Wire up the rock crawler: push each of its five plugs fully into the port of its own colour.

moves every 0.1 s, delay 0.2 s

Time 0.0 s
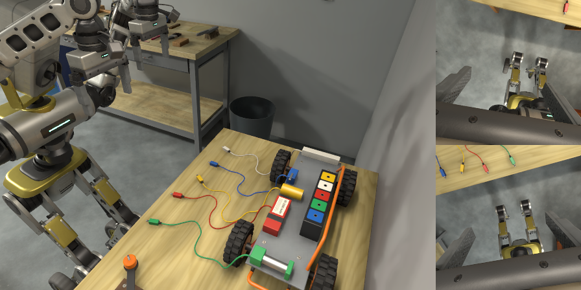C537 R436580399500600500452500412110e374560385 L449581465500600500452500412110e417559521

hold
R500498500 L500498500
R500492500e500492500 L500492500e500492500
R500484500e500483500 L500484500e500483500
R500477500e501479501 L500477500e500478499
R500474500e500478509 L500474500e500478498
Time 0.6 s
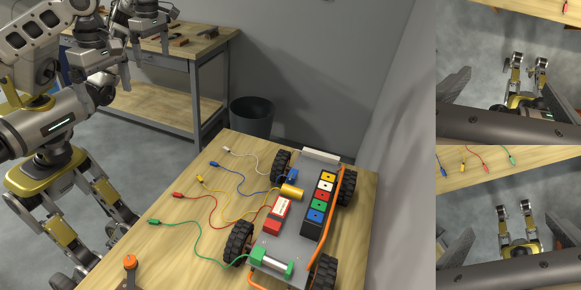C537 R436577399500600500452500412110e374559385 L450579465500600500452500412110e417558521

R500476500e499477510 L500476500e500478498
R500479500e500479502 L500480500e500479500
R500481500e500480497 L500481500e500480501
R500480500e500480500 L500480500e500480500
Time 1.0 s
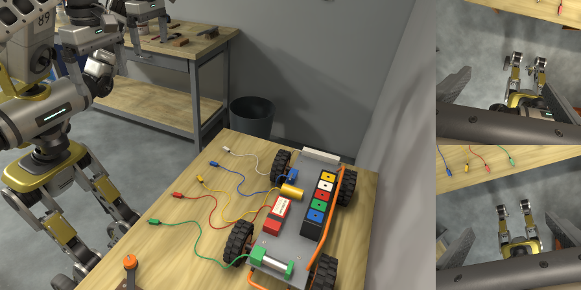C537 R436566399500600500452500412110e374549388 L450568465500600500452500412110e417548520

R500480500e500479501 L500479500e500480500
R500482500e501481493 L500482500e500480501
R500488500e499482489 L500488500e501483504
hold
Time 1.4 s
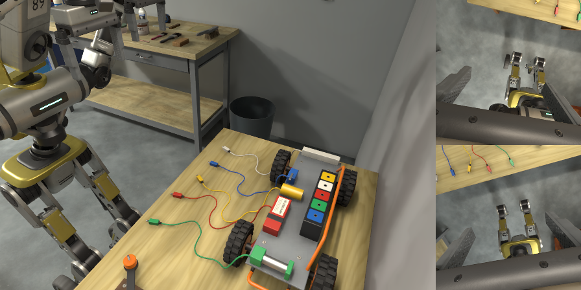C537 R436558399500600500452500412110e374540388 L449559465500600500452500412110e417539520

hold
hold
hold
hold
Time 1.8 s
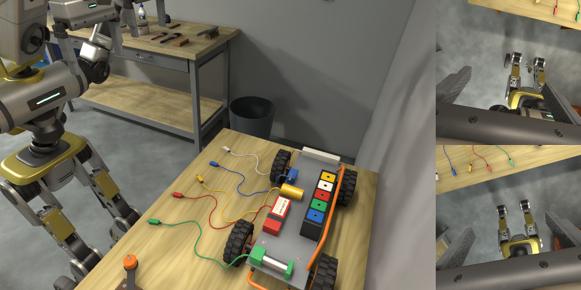C537 R436556399500600500452500412110e374535385 L449558465500600500452500412110e417535521

B500500504
B500500513
L500500500 B500500526
L500500501 B500500538
R501500501 B500500548
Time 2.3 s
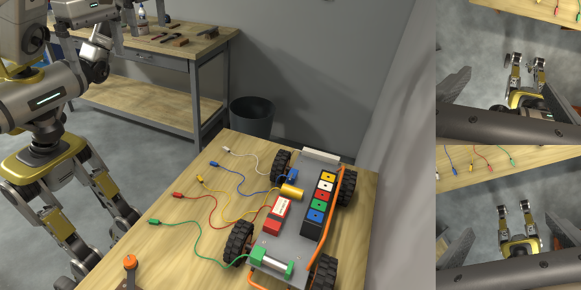C537 R436556399500600500453500412110e375536385 L449557466500600500453500412110e416535522

B500500557
B500500565
R500499501 L500500501 B500500571
B500500575
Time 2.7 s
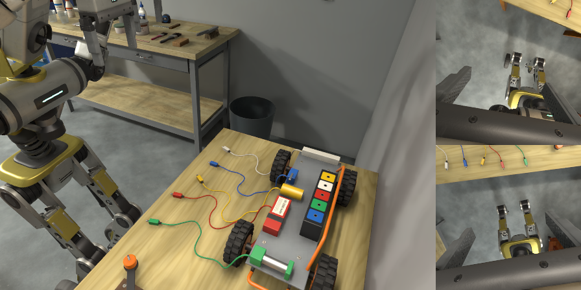C537 R443556413500600500466500406110e384536390 L446558481500600500466500406110e406535531

B500500577
B500500577
B500500575
B500500570
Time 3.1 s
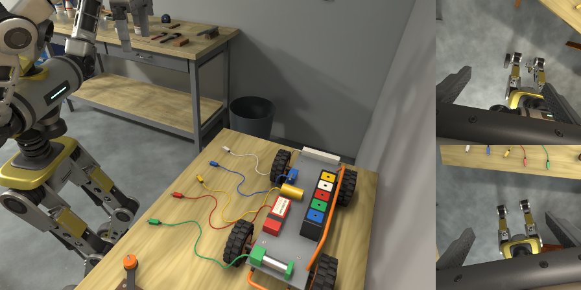C537 R449556435500600500488500401110e397536399 L437558502500600500488500401110e386535542

B500500564
B500500557
R500500499 B500500548
B500500538
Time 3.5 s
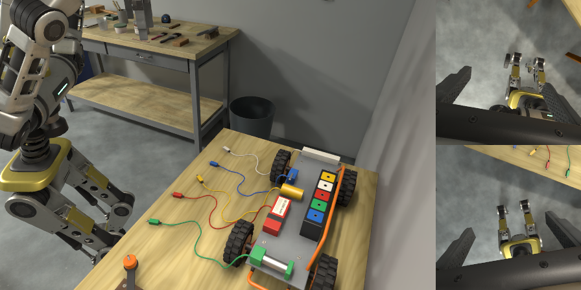C537 R450556454500600500507500400110e407536411 L426558517500600500507500400110e366535547

B500500526
L501500499 B500500514
R501500498 B504500504
B514500499
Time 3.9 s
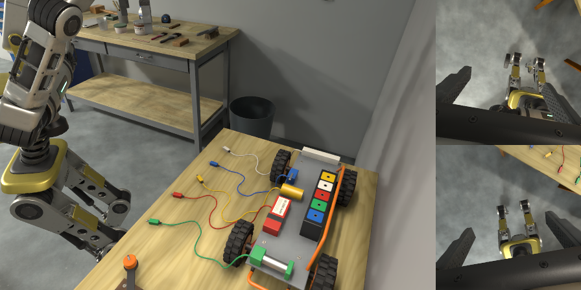C537 R449556468500600500521500402110e411536417 L416558527500600500520500402110e354535549

B529500499
L503501500 B542500500
B552500500
R501501501 B557500500
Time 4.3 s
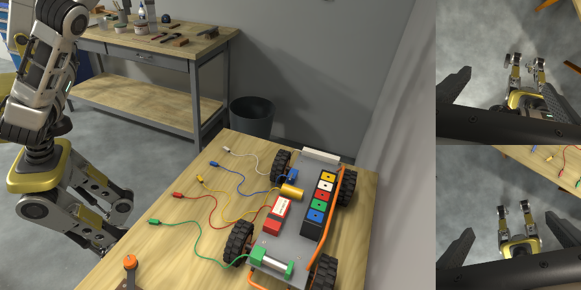C537 R454555469501600500522500402110e417536419 L420557529501600500522500402110e360535550

B558500500
B553500500
B544500500
B532500500
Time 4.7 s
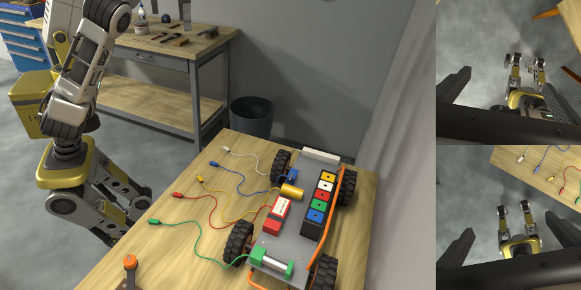C537 R478556475500600500522500402110e441536424 L444558534500600500522500402110e383535555

B517500500
B504500496
B499500483
B499500465
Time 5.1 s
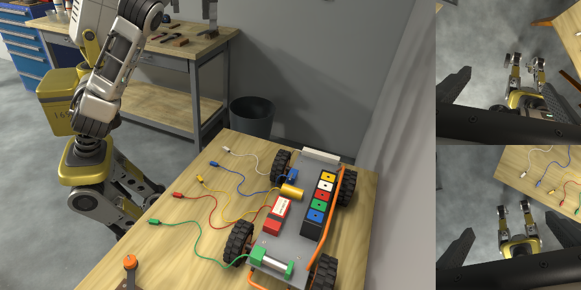C537 R493556479500600500522500402110e455536427 L459558537500600500522500402110e398535558

R502500498 L502500499 B500500449
B500500440
L500500499 B500500438
B500500443
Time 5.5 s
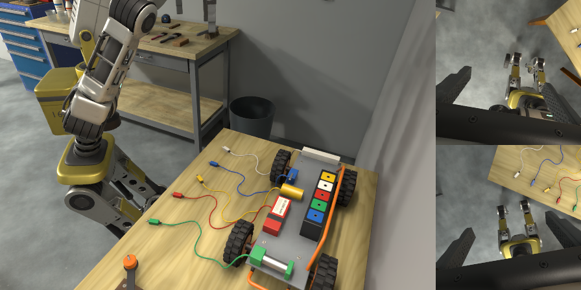C537 R493556469500600500513500401110e452536421 L465558531500600500512500401110e406535557

B501500455
B501500471
L500500501 B500500488
R499500502 L499500502
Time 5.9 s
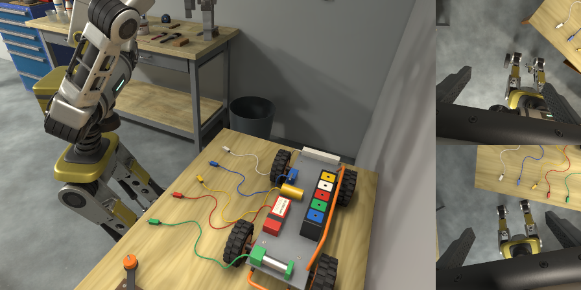C537 R493555451500600500496500400110e444536412 L476558517500600500496500400110e423535553

hold
hold
hold
hold
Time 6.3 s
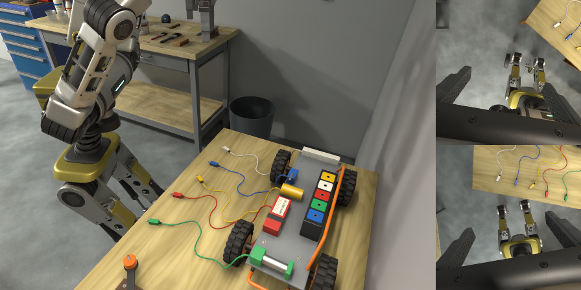C537 R493556450500600500494500400110e443536411 L477558516500600500493500400110e424535553

R500500500
hold
hold
R500511498500502503460
R500524497501503505460
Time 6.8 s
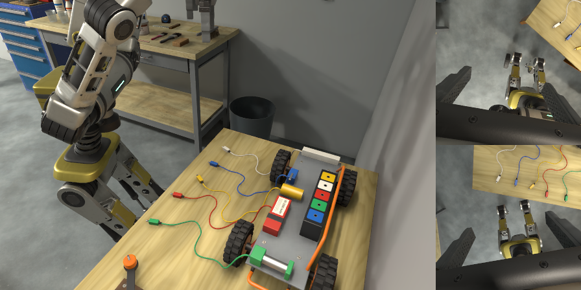C537 R493556450500600500494500400110e443536411 L477558516500600500493500400110e424535553

R501537495501505508460
R501546493501506510460e510507480
R502551493502506511460e512509481
R502551493502507511485e514512482
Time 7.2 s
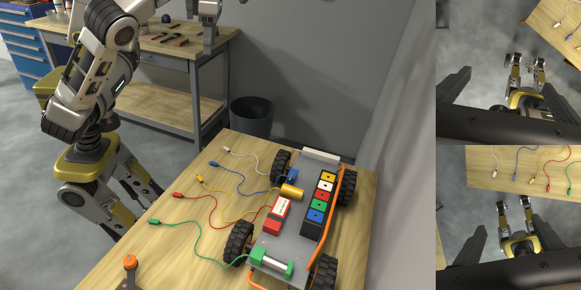C537 R493568448491600501488500401056e445537406 L477558516500600500493500400110e424535553

R501551493502507511500e516515483
R501551493503507511500e517517484
R501551493503507511500e518519486
R502551493503507511500e521525484
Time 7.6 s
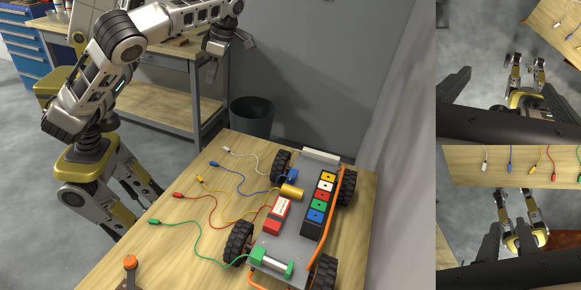C537 R494590445475597506478500402026e451542398 L477558516500600500493500400110e424535553

R502551493503507511500e522530482
R502550493504506511500
R501550494504506510500e520537483
R501551494504506510500e518539485
